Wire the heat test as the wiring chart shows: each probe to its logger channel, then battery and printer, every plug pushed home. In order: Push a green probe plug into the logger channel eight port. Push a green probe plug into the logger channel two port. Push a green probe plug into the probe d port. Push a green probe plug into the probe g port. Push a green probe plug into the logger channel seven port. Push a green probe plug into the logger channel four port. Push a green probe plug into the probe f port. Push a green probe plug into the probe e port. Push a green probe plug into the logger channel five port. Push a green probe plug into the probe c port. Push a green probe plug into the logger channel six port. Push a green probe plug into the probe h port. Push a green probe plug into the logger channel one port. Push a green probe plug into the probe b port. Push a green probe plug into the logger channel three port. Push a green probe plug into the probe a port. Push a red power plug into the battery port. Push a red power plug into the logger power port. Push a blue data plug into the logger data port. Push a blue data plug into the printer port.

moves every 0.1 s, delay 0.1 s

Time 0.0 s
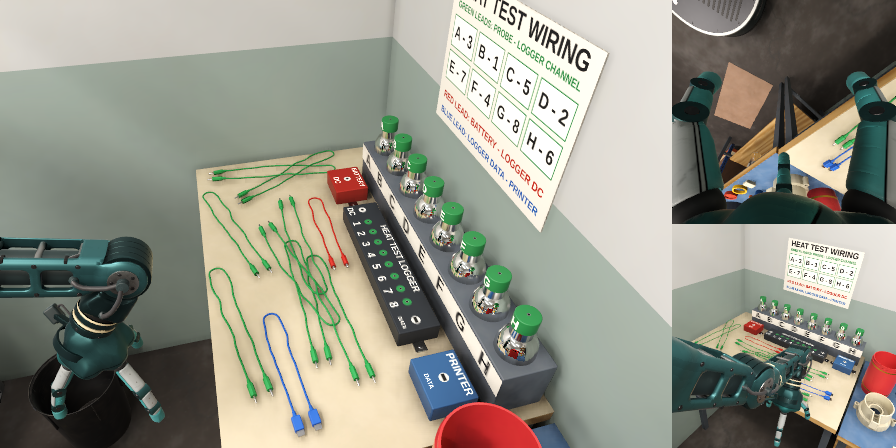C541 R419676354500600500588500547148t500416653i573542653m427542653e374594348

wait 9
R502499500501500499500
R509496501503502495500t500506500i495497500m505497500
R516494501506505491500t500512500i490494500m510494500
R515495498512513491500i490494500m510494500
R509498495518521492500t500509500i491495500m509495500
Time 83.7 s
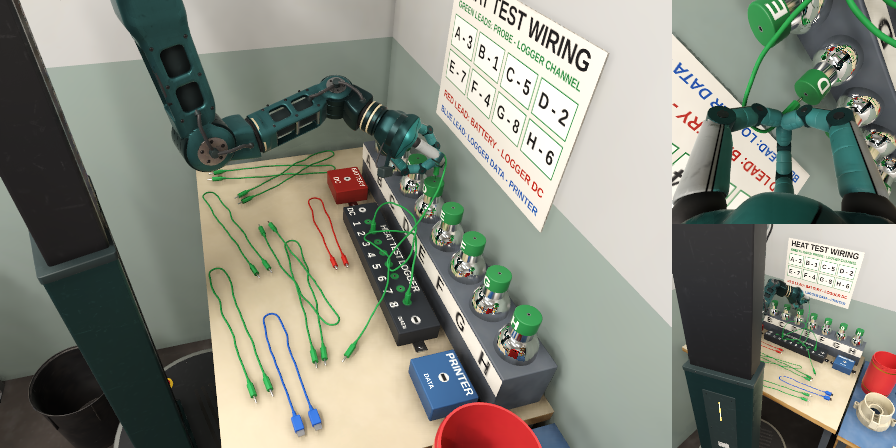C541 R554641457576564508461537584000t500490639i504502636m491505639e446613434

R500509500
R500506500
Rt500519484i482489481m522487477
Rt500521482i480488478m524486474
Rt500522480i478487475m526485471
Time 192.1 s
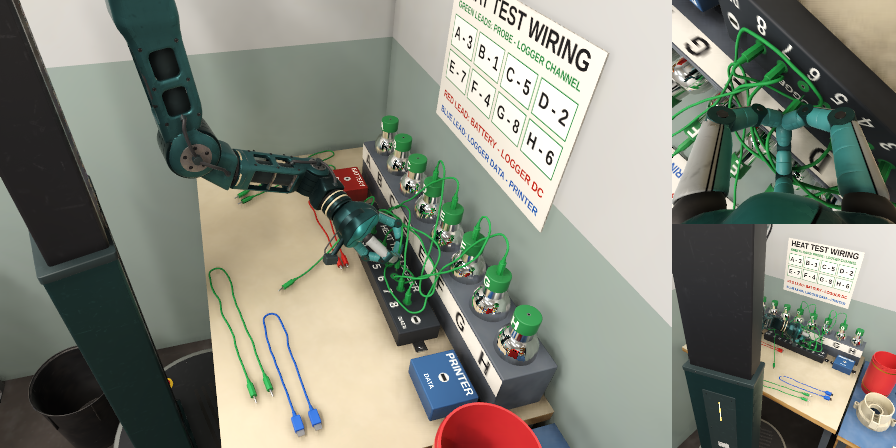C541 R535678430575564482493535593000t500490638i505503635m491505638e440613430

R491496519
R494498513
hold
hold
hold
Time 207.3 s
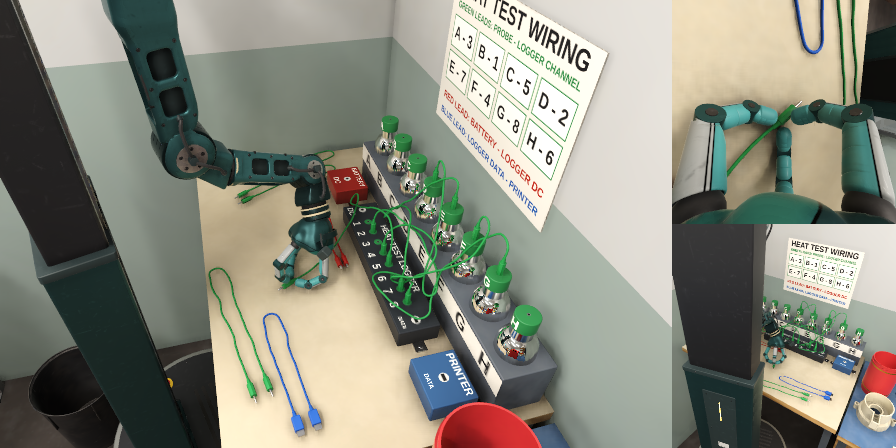C541 R479699430458582462411471536014t500485637i513508636m487508636e439614429

R499502499t500505500i496498500m504498500
Ri496498500m504498500
R499502499499500500500t500504500i496498500m504498501
Rt500500499i499499499m501500499
Rt500502497i497498497m503498497
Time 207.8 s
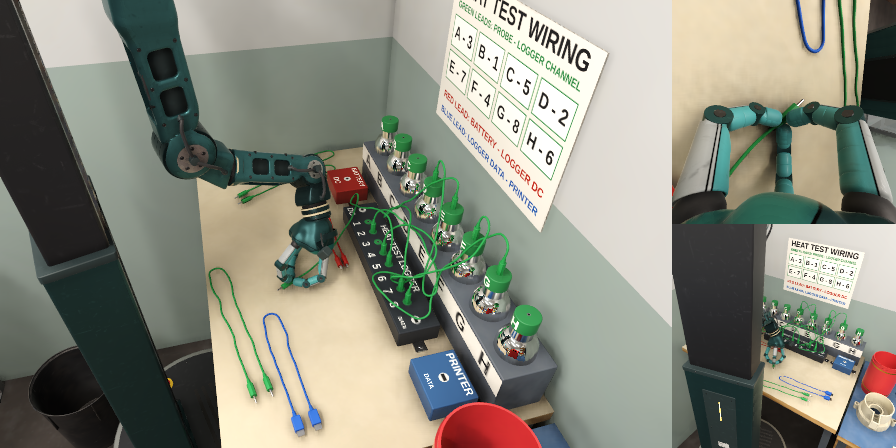C541 R479699430458582462411471536008t500488638i510506637m489506637e439614429

R499502498t500503496i496498497m504498496
Ri497498498
Rt500504498
Ri498499500m505497497
Rt500505497i498499500m506496496
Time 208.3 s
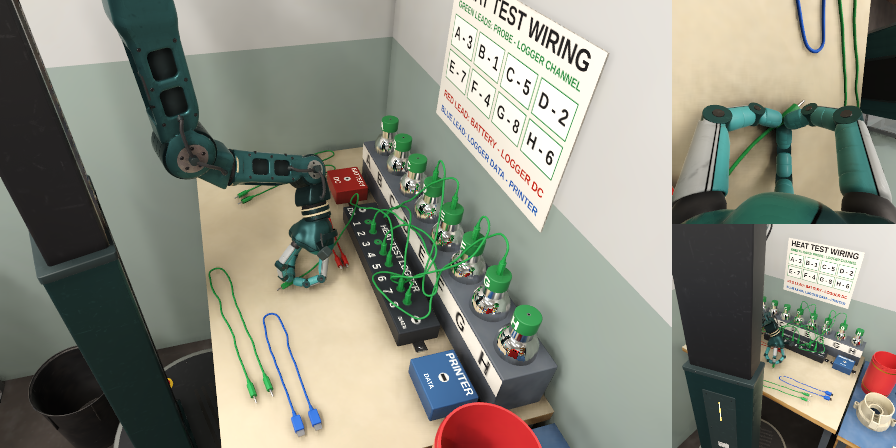C541 R479699430458582462411471536006t500488636i508505634m489506636e439614429

R499500499i497498499m506496495
R499497499t500506496m507495495
R499494499t500506495m508495494
R500491499t500507495i497498499m508494494
R500489500t500508495i494496496m509495494
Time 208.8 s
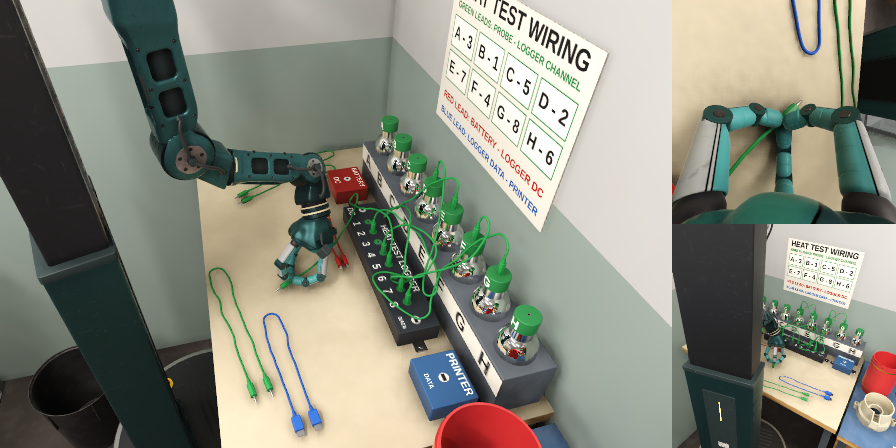C541 R479697430458582461411472537003t500490636i506503633m490506635e438614429

R499488500i494496495m509495493
R500487500t500508495i493496495m510494492
R500485500t500509494i493496495m511494492
R500487500i492495494m512493491
hold
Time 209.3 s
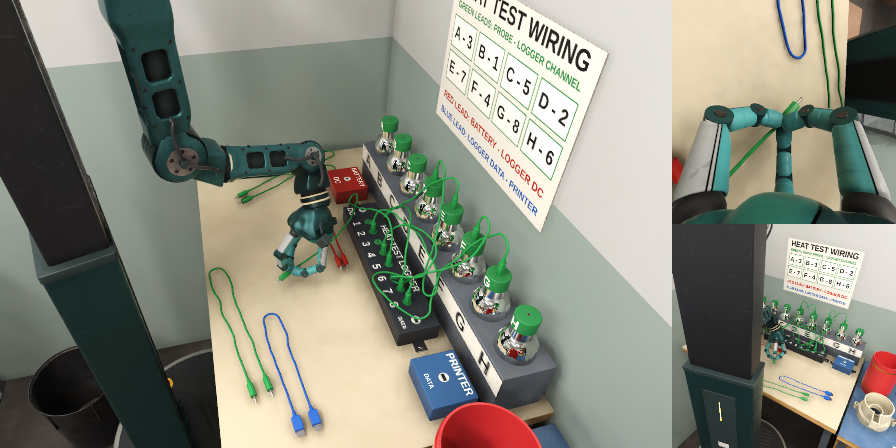C541 R479690430458582461411472537002t500490636i505503633m490506636e435614427

Rt500511493i491495493m513492490
Rt500511492i490494492m514492488
hold
R501492500t500513491i489493491m516491487
R502478501t500513490i488493490m516491486
